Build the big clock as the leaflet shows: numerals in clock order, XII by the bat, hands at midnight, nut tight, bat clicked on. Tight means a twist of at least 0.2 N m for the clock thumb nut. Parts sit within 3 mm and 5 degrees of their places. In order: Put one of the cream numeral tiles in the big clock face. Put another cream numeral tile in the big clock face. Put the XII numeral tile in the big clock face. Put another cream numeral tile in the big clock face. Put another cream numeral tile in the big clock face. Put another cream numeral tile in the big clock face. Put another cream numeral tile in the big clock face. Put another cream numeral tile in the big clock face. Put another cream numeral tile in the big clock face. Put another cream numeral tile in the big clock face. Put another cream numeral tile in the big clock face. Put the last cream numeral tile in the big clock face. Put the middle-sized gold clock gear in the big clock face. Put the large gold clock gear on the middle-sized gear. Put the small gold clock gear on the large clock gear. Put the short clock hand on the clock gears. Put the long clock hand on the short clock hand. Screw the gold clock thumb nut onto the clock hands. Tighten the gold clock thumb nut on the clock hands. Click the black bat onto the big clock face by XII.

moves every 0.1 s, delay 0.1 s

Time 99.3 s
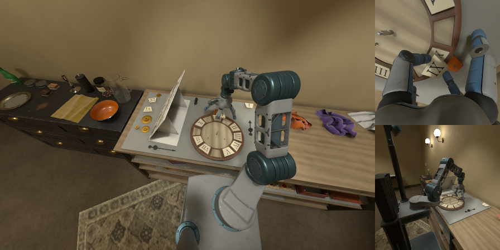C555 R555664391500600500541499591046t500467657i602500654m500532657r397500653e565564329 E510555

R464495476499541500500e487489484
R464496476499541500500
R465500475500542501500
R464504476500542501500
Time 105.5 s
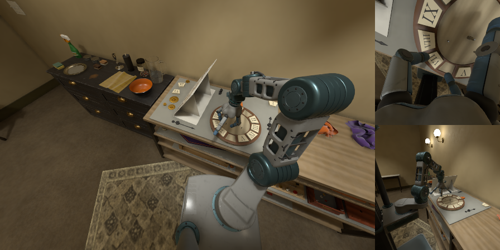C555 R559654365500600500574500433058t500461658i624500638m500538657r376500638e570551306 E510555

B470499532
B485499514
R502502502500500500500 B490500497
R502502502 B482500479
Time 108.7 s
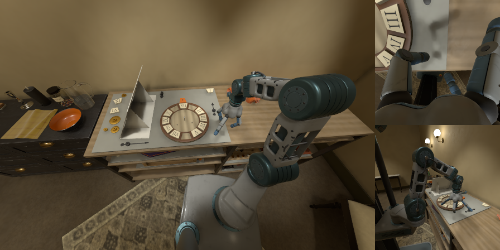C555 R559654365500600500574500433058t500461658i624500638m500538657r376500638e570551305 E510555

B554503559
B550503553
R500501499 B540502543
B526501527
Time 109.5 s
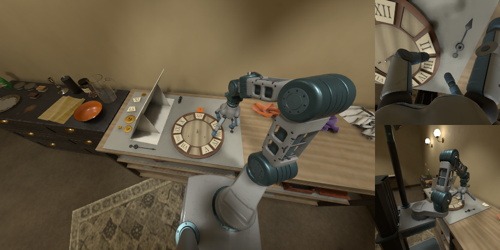C556 R552656361499600499574500432058t500461658i624500638m500538657r376500638e558551298 E509555

hold
hold
hold
R509504509500493501500t500501500 B500500500
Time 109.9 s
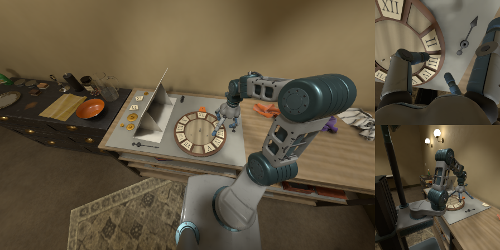C555 R556654363501600500574500433058t500461658i624500638m500538657r376500638e567551303 E510555

R513505518500485500500
R518507527500476500500
R519507532500471500500
R519507536501466500500
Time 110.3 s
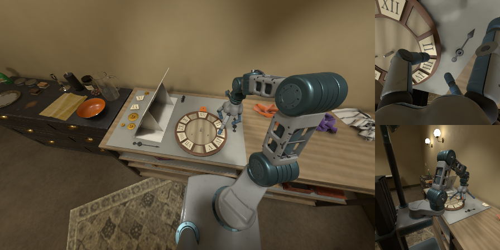C555 R562655371500600500586500449057t500462658i624500638m500538657r376500638e570553310 E510555

R520507539501462499500
R519507540501460499500
R518506540501460499500
R517505539501460499500
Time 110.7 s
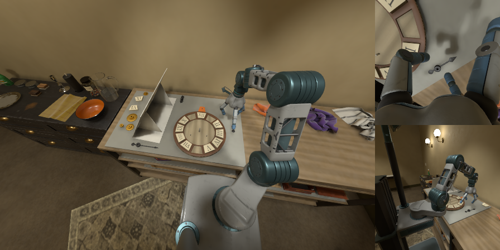C555 R568659385499600499600501499057t500462658i624500638m500538657r376500638e567560320 E510555

R515505538502460499500
R515506538502460499500
R519507539501460499500
R522508541501460499500
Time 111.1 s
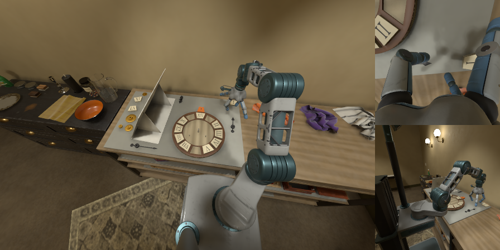C556 R575662402500600499584501555057t500462658i624500638m500538657r376500638e566570332 E510555

R523509540501462499500
R520509534501465499500
R516508527501470499500
R510509517501478499500
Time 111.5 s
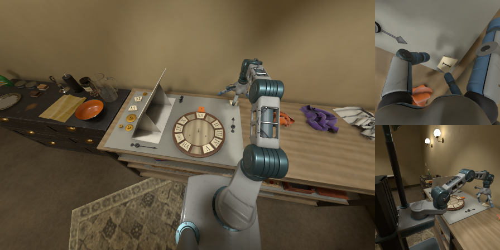C556 R585665419500600499543501590057t500462658i624500638m500538657r376500638e568587346 E510555

R504511506501486500500e507555518
R500508498500493500500e508544510
Re507529505
hold
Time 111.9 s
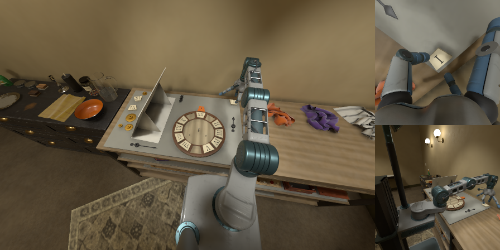C556 R589667426499600499520501598057t500462658i624500638m500538657r376500638e568603354 E510555

hold
hold
hold
hold
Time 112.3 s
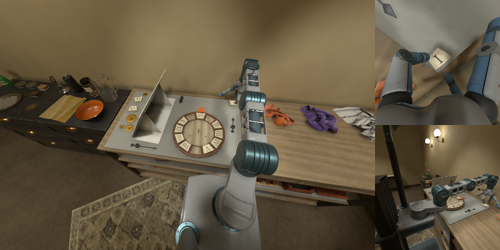C556 R589669426499600499520501598057t500462658i624500638m500538657r376500638e568607354 E510555

R496501489
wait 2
R494504490501500498500e504485496
R491508489502500497500e502475496
R491512489e502489499
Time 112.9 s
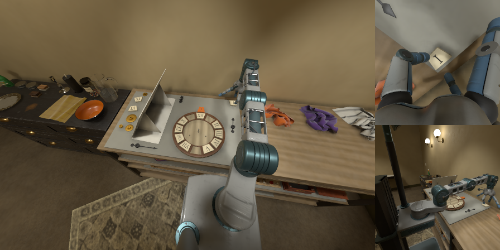C556 R589669426500600499520501598057t500462658i624500638m500538657r376500638e567603354 E510555

R494518492e505511503
R496520494
R497517493t500506500m500494500
R498509493t500502499m500498499
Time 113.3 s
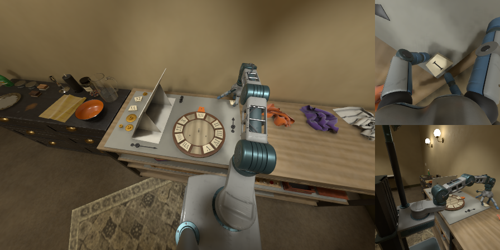C556 R587675425502600500520499598057t500462658i624500638m500538657r376500638e565597353 E510555

Rt500505499i498500502m500492498r502500502
Rt500505500i500500499m500495500r499500500
Rt500503501m500497501
Rt500499500i501500499m500501500
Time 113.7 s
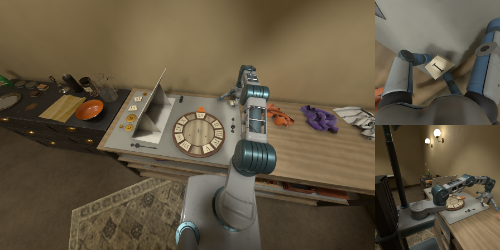C556 R587677425501600500520499598046t500468657i623500639m500533657r377500639e565597353 E510555

Rt500502498i499500501m500496498r503500502
Rt500504498i495500505m500493497r506500505
R497499494i493500506r507500506
R496493493i493500506r507500505
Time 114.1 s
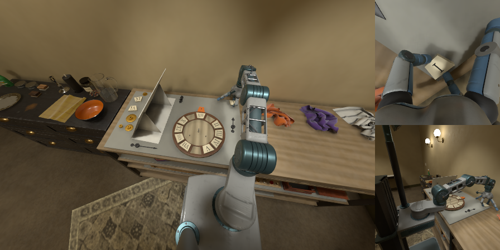C556 R587677425501600500520499598045t500468657i621500641m500532656r379500641e565597353 E510555

R496488490501500500500i493500505r507500505
R493488479502501500500i493500505r507500505e515480486
R489491467502502500500i494500504r507500505e516469477
R487493458502502500500i493500505r506500504
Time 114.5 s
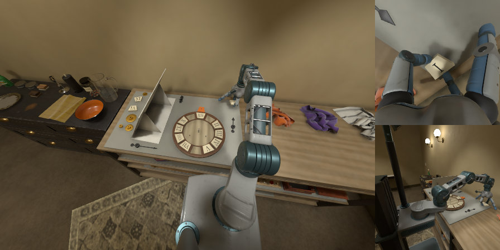C556 R586674420502600502521497598045t500469657i613500647m500532656r388500647e566590350 E510555

R485493455502502501500i493500504r507500504
R482494450501503501500r507500504
R479494444500504501500
R476496440500504501500i496500502
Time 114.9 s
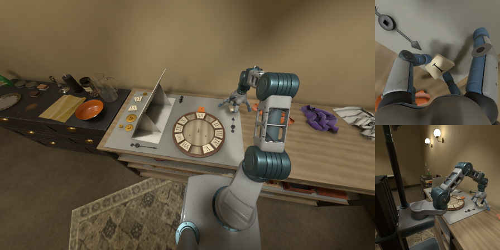C556 R580671402502600505525494597045t500469657i605500652m500532656r396500652e567571335 E510555

R476496439500504501500
R477496441500504500500
R477497447500504500500
R477497452499504500500
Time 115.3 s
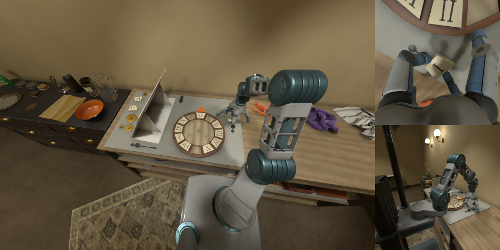C556 R571669378502600507530492595045t500469657i602500653m500532656r397500653e565558317 E510555

R477497453499505500500
R473497450499506500500e503491470
R466497447499507499500e504492467
R464498453499508499500e504495473
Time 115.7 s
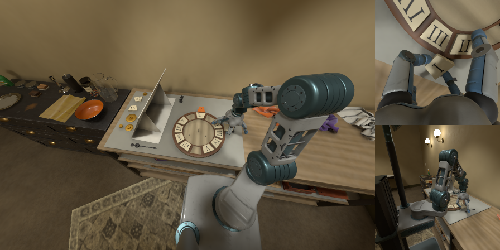C556 R561667358503600508538492592045t500469657i602500653m500532656r397500653e562551302 E510555

R464499467499509500500e502498485
R466500488499509501500e499502501
R468500506500509501500
R472500526500509501500
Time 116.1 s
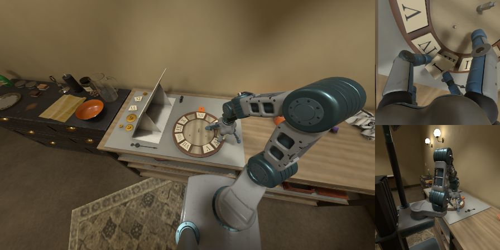C556 R549666347504600508548491587045t500469657i602500653m500532656r397500653e561549294 E510555

R475500543499508501500
R478500555499508501500
R483500561500507500500
R488502558499505501500
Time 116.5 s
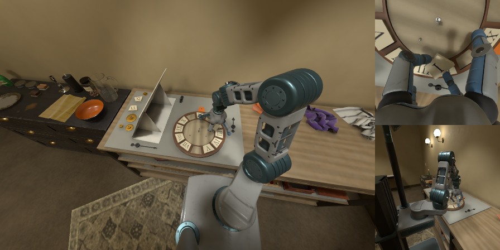C556 R539666366504600506560493580045t500469657i602500653m500532656r397500653e553553308 E510555

R493506551496504502500
R497507535495502502500
R499505516
hold
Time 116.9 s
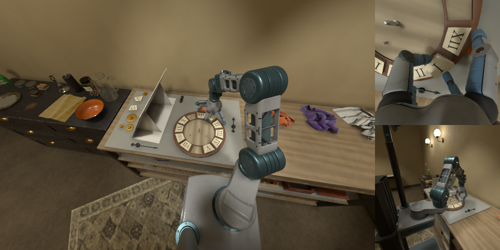C556 R537668385502600499564499577045t500469657i602500653m500532656r397500653e548561325 E510555

R499500498
hold
hold
hold
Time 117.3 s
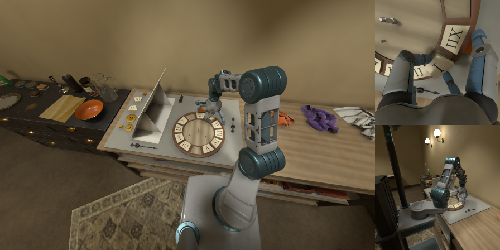C556 R536668385502600500563499577045t500469657i602500653m500532656r397500653e546561325 E510555

R496500498
R496500497
R495500497
hold
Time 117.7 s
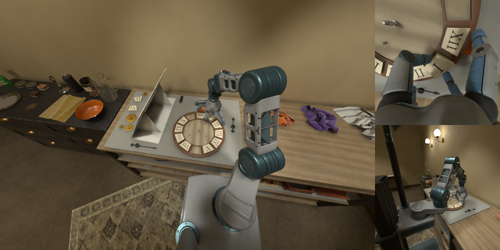C556 R535668384502600500563499577045t500469657i602500653m500532656r397500653e546561325 E510555

hold
hold
R499500499
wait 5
R500501500
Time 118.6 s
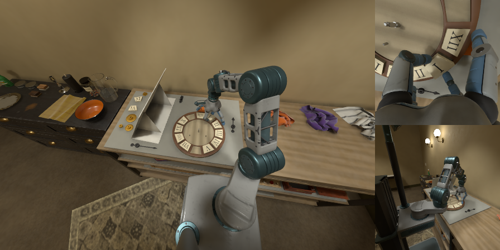C556 R535667384502600500563499577045t500469657i602500653m500532656r397500653e546561325 E510555

hold
R500501500
hold
R499501499
hold
R499502499
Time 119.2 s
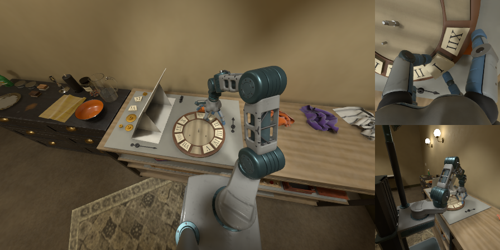C556 R535668385502600500563499577045t500469657i602500653m500532656r397500653e546561325 E510555

R500507500500501500500
R500512501500501501500
R500513501
R499510500
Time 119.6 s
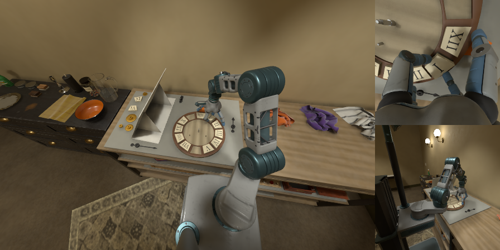C556 R536671385501600500564499577045t500469657i602500653m500532656r397500653e546562327 E510555

R498506499
R498504498t500503499m500496499
Rt500501500m500499500
Rt500499500m500501500
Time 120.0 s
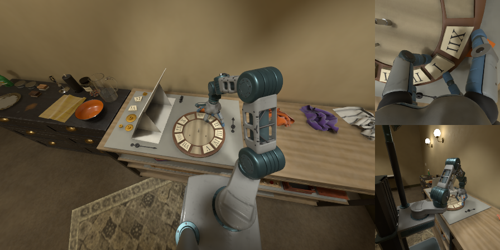C556 R536673385501600500564499577045t500469657i602500653m500532656r397500653e546563328 E510555

Rt500497500m500503500
hold
hold
Rt500498500i511500494m500501500r490500494
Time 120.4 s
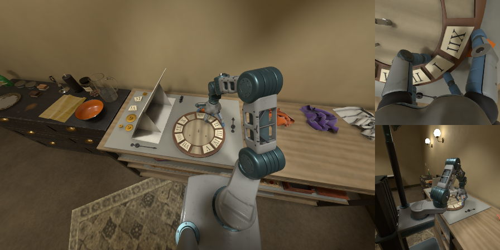C556 R536673385501600500564499577050t500466657i602500653m500535657r397500653e546563328 E510555

Rt500498501i516500490m500501501r487500492
Rt500498501i514500490m500501501r486500491
Ri511500491m500501500r489500492
Rm500502500r492500493
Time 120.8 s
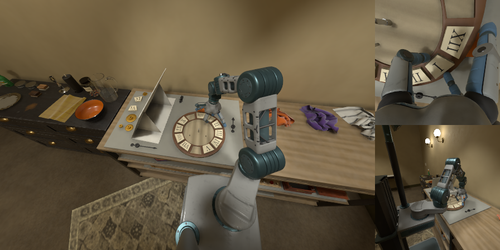C556 R536673385501600500564499577053t500464658i617500644m500535657r384500645e546563328 E510555

hold
R499497499t500498500i502500498m500502500
R499491499m500502500
R499481497501500500500i501500499r499500499
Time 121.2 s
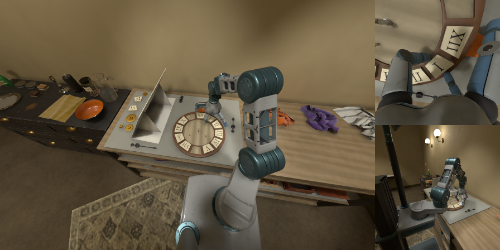C556 R536672385501600500564499577056t500462658i622500640m500537657r378500640e546563328 E510555

R498471494502500501500i502500499
R499460489503500501500
R500452485503500501500i501500499r499500500
R500446482504500502500
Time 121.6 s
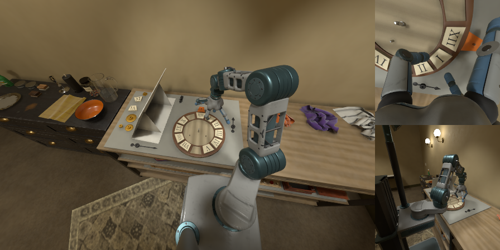C556 R536658382499600504564497577058t500462658i624500638m500538657r377500639e549557320 E510555

R500443481505500502500r499500499
R500442481505500502500
R499441481504500502500
R499442481504500502500
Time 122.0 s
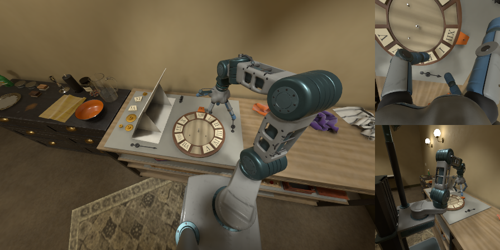C556 R537637376496599511564494577058t500461658i624500638m500538657r376500638e555550301 E510555

R499442481504500502500e519497472
R499445482504500501500
R499452484503500501500
R497463488503500501500
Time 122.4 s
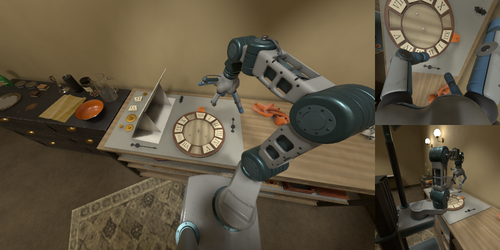C556 R537610368493598519564490576058t500461658i624500638m500538657r376500638e560548287 E510555

R496474492502502501500
R497485495
R498495498500503500500
hold
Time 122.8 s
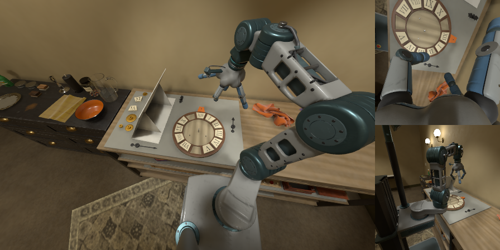C556 R537600365491597521563490577058t500461658i624500638m500538657r376500638e562548282 E510555

R500502501
hold
hold
hold
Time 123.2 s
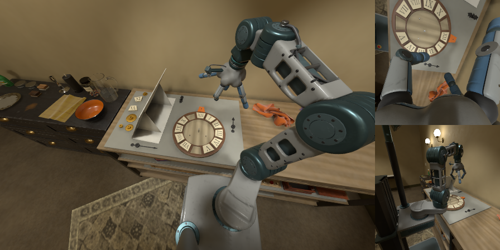C556 R538599365491597521564490576058t500461658i624500638m500538657r376500638e562548282 E510555

hold
B499500498
B498500494
B496500488
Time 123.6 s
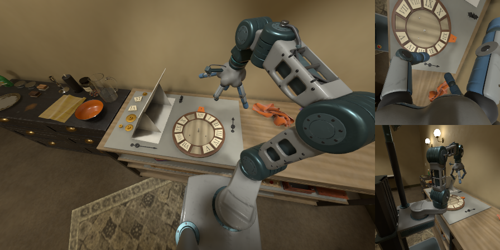C556 R537600365490597521564490576058t500461658i624500638m500538657r376500638e562548282 E510555

B493500482
B490500476
B488500470
R500503500 B487500465
